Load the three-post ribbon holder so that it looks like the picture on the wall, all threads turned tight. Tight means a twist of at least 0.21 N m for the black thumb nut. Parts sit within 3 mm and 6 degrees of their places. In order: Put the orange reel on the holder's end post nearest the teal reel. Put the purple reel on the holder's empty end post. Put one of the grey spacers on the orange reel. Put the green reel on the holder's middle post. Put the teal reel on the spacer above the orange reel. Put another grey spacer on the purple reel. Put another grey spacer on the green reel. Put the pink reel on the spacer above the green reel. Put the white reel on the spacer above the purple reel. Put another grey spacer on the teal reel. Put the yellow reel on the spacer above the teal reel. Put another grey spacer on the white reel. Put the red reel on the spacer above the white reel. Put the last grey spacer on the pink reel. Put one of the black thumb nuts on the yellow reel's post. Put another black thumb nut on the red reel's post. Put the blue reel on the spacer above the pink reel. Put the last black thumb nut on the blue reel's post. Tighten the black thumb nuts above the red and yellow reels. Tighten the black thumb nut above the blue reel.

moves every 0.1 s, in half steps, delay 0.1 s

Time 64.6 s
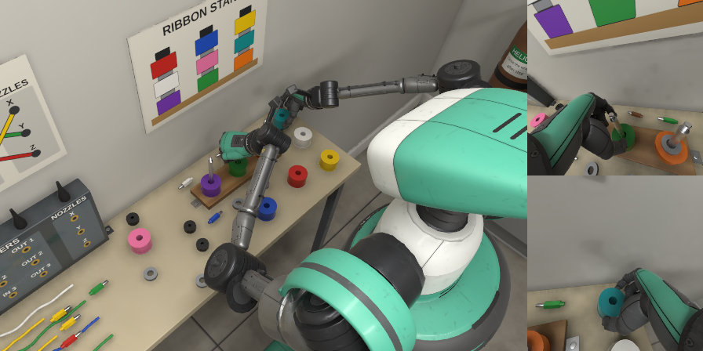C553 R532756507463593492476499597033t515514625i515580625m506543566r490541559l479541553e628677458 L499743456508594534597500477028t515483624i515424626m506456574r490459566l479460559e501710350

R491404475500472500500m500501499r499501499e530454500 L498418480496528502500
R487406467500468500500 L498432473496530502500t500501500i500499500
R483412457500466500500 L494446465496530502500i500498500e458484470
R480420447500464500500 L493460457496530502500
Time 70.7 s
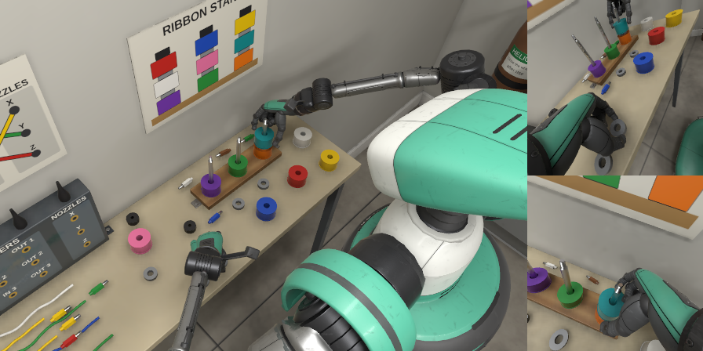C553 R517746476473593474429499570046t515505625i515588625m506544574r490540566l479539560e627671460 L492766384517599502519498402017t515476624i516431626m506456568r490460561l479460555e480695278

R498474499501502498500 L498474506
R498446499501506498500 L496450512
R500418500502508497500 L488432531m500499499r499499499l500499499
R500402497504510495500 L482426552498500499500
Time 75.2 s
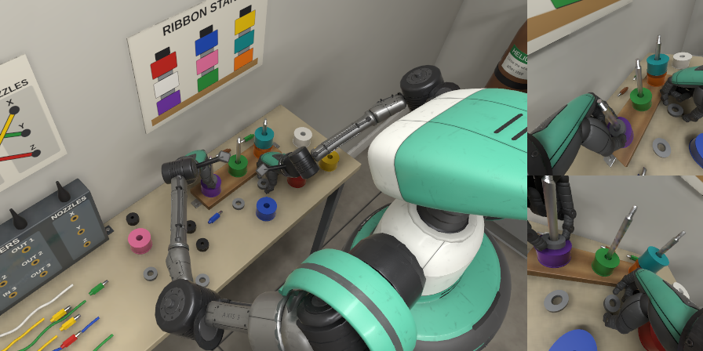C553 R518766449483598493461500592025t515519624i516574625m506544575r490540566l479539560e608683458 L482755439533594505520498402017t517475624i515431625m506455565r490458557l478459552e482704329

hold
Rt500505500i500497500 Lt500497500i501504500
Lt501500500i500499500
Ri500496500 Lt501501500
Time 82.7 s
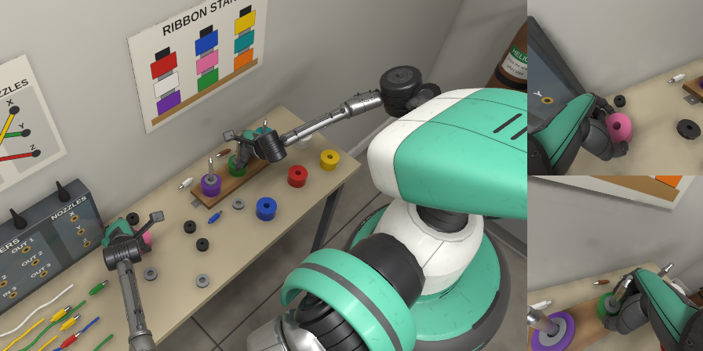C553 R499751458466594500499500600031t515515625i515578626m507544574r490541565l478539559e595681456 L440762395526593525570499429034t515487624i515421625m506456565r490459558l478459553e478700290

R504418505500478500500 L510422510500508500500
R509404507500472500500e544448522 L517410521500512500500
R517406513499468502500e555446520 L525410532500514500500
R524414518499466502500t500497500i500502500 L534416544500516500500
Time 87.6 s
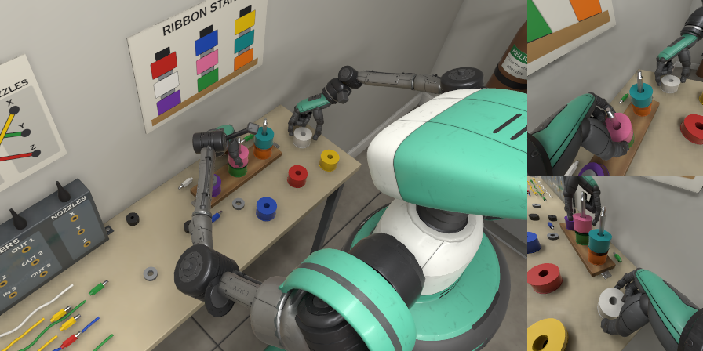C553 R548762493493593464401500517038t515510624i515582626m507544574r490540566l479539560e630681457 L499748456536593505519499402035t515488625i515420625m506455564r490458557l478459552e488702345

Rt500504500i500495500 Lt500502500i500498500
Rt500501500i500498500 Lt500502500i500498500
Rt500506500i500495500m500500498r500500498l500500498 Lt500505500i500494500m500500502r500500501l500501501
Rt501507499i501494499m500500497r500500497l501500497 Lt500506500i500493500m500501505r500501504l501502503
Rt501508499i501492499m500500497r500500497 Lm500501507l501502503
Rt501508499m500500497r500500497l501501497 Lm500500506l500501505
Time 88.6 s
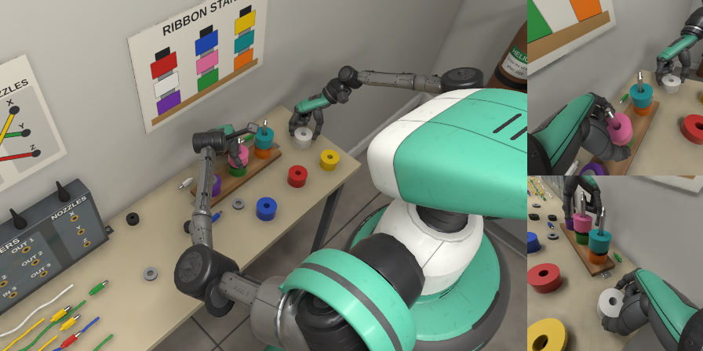C553 R548762493493593464402500517034t515513624i515580625m507544569r490540561l479540555e630681457 L499748456536593506519499402047t515496625i515411625m506456574r491460563l478461558e488702345

Rm500500497r500501498l500501498
R500494500 L500496500r500500502
R500470500 L498474499500498500500
R500440500m500501499r500501499l500501499e520468503 L500448497
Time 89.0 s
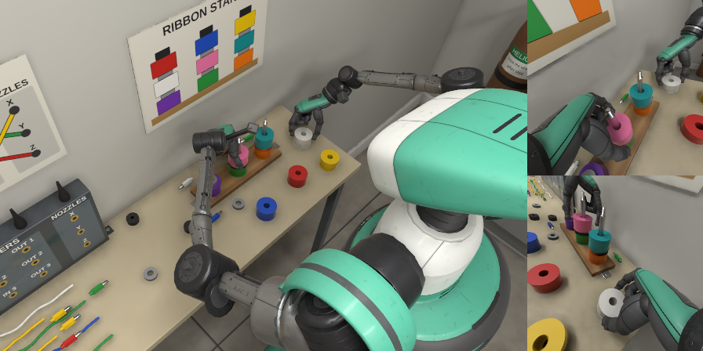C553 R548761493493593464401500517034t515513625i515580625m507544565r490541558l479540553e630681457 L499748456536593505519499402047t515496625i515411625m506456574r491460565l478461559e488702345

R497412498e525456504 L499424492500496503500r499500501
R495396496e526454502 L501416486499496504500
R489394491 L497420478499496504500
R480400487 L496432472498496503500t500499500i500502500
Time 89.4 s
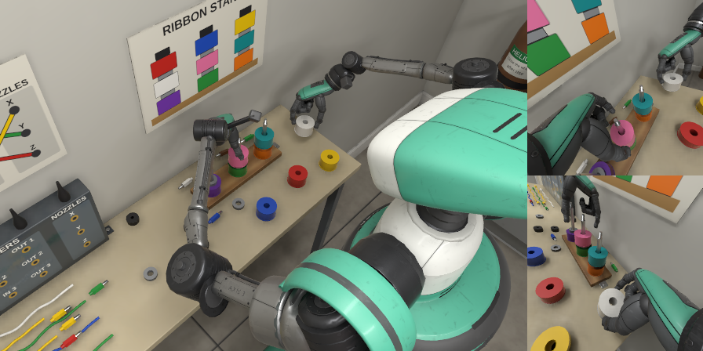C553 R547746493493593465402499517034t515513625i515580625m507545564r490542557l478541552e635673458 L499735455534594507521499402047t515496625i515411625m506456574r490460566l478461559e485698344

R470412480 L491446463498496503500t500493500i500508500l501500500
R463420476 L492456455498496503500t500490500i500510500
R455430470 L489472446498496503500t499491500i500505500
R445436463 L489484439499496504500t499498500i500503500
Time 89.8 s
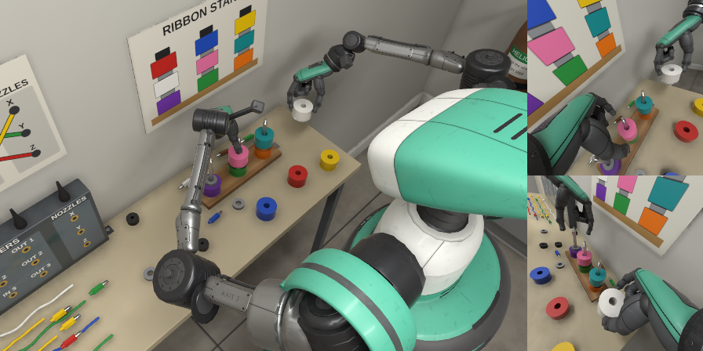C553 R542727489493593465402500517034t515513625i515580625m507545564r490542557l478541552e638668458 L497723448531595507525499403038t515490625i515418625m506456574r490460566l479461560e480695338

R438448457e473482509 L487498429499496504500t500498500e475500435
R428456452e464482510 L484508422498496503500t500500499i500503500
R419466447e457486510 L482524412496496505500t501494499i501508499m500500497r500500497l500500498
R411474441e447490510 L481534407496496505500t500500499i500501500m500500501r501500500l500501500
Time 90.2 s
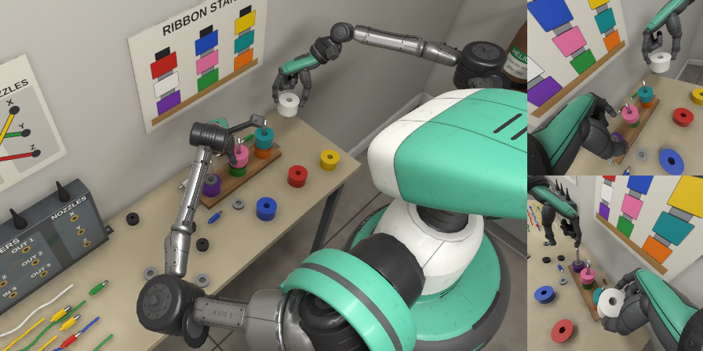C553 R530716481493593464402500517034t515513625i515580625m507545564r490542557l478541552e632664459 L495722434528596507528499404032t515486625i515421625m506456574r490460566l479461560e475696325

R407480438e434490510 L479540403498496503500t500500501i500498500m500500501r500500501l500500501
R405484434e432490506 L480544401498496503500t500502500
R405486434e424490504 L480546398496496505500
R403484435e420486499 L479544400496496505500
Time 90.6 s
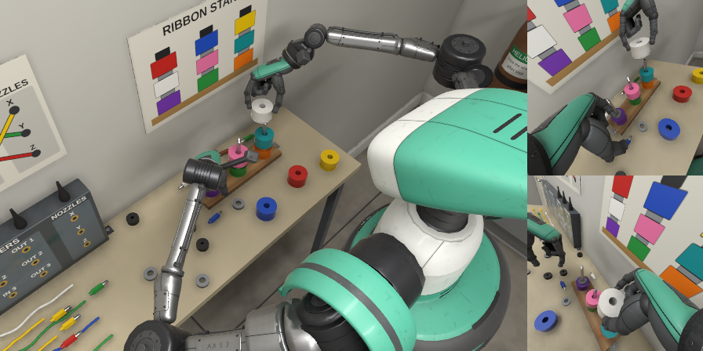C553 R511712468494593464401500517034t515513625i515580625m507545564r490542557l478541552e619662461 L490729415524597507531499405031t515485624i515422625m506456574r490460566l479461560e473696305

R407492438500502500500 L479546400498494503500
R411496441 L479542400499494504500
R430522450 L482548400496496505500
R450542464 L482546402496496505500
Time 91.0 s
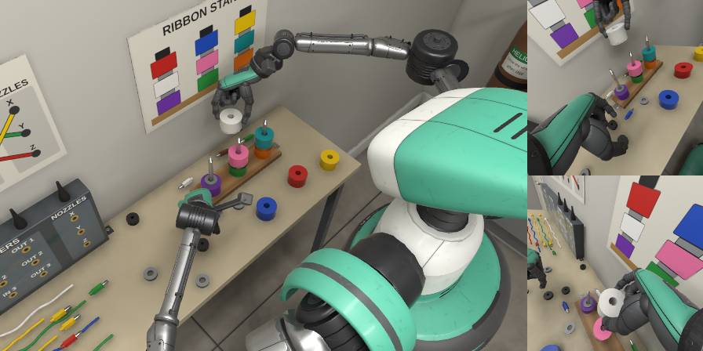C553 R492710455494593464402500517034t515513625i515580625m507545564r490542557l478541552e603660460 L486738394520598507535499406031t515485624i515422625m506456574r490460566l478461560e475690283

R472552481 L483548411498496503500
R488548493 L486550423498496503500
R498530499500500503500 L491550450
Rt502508499r499501500 L496544476499498502500
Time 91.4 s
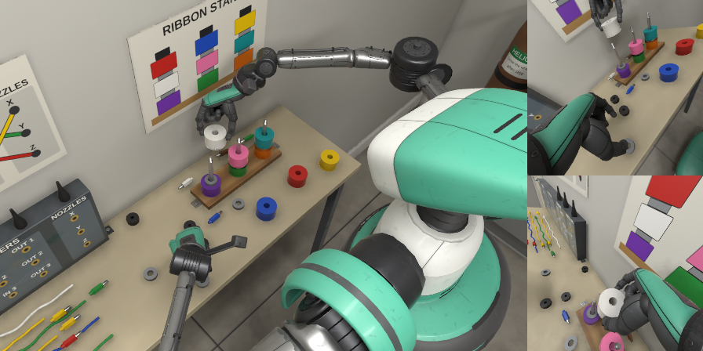C553 R484719450494593464402500518034t515513625i515580625m507545564r490542557l478541552e595665458 L482748375517598506538499407031t515485624i515422625m506456574r490460566l478461560e479678268

L498528493
hold
L500500500
hold
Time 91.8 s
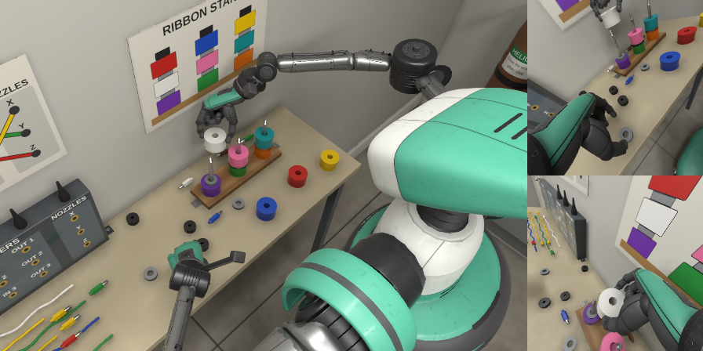C553 R484720450493593464402499518034t516513624i515580625m507545564r490542557l478541552e595665458 L482755372517598505539499408031t515485624i515422625m506456574r490460566l478461560e480678267

hold
hold
R493496479t499508499e493486499
R488494460
R487494452
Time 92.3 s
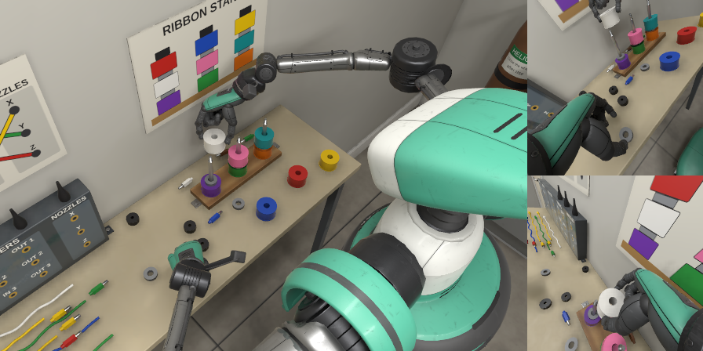C553 R483720447493593464402499517034t516513624i515580625m507545564r490542557l478541552e595665458 L482755372516598505539499408031t515485624i515422625m506456574r490460566l478461560e480678267

R489500459
R494514475
R499526492
R502532501
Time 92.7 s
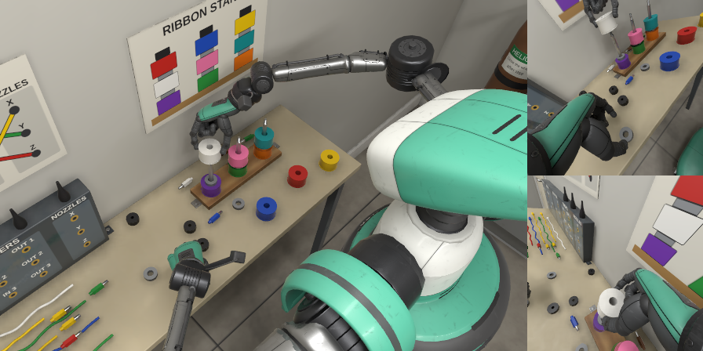C553 R482722440493593464402499518034t515513624i515580625m507545564r490542557l478541552e593663458 L482754372516598505539499408031t515485624i515422625m506456574r490460566l478461560e480678267

R502536501 L500504500
R500546500 L500520497
R500558500 L500540497
R500568500e491528493 L500552497
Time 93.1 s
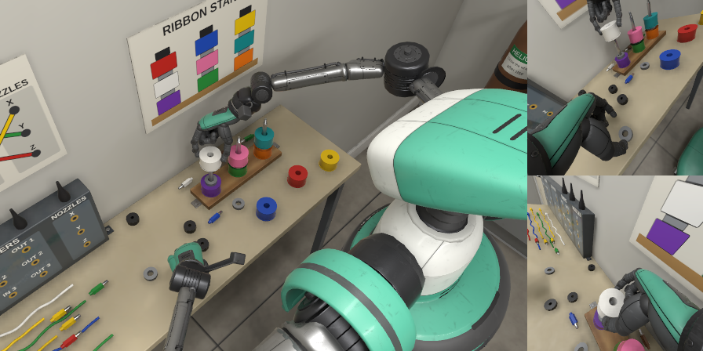C553 R482730441493593464402499517034t515513624i515580625m507545564r490542557l478541552e592667457 L481757372516599505539499408031t515485624i515422625m506456574r490460566l478461560e480679267

R501574498 L500554497t500497500i500503500
R500562500 L500544500t500496500r500500499l500500499
R501546498 L501534498t500492500i500507500m500500497r500500497l501500497
R500522500 L500516500t500500501i500501500m499500500r501500500l501500500
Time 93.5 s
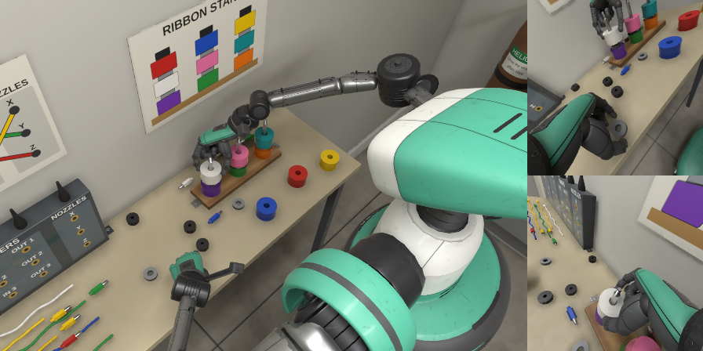C553 R482744441493593464402500517034t515513624i515580625m507545564r490542557l478541552e590674455 L481767372517598505539498408027t515482624i515425625m506456574r490460566l478461560e481684269

Lt500496500i500505500m500500499r500499500l501500500
Lt500502500i500498500m500500502r500500502l500500501
hold
Rt501506500i500494500 Lt500499500i500503500
Rt500502500i500498500 Lt500496500i500504500
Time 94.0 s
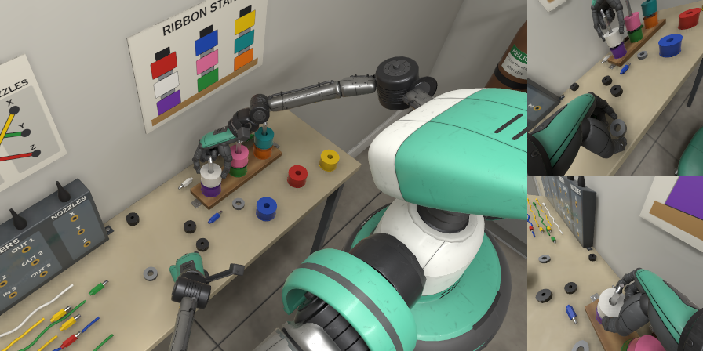C553 R482746441493593464402499518034t515513624i515580625m507545564r490542557l478541552e589675455 L481768372516599506539499408023t515480624i515427625m506457574r490460566l479461559e481685269

Rt500499500i500501500
Rt500499500i500501500 Lt500496500i500505500
Rt500498500i500502500 Lt500496500i500505500
Rt500497500i500502500 Lt500496500i500505500
